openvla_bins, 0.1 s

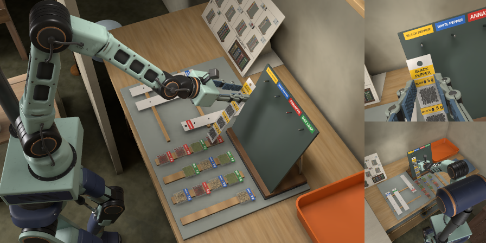R 179 -92 1350, 81 3 59, 37 74 -55, 36. Base. Camera 1303, -3 -60 -80

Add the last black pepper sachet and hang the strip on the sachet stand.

131 128 127 129 130 126 57 128 128 128
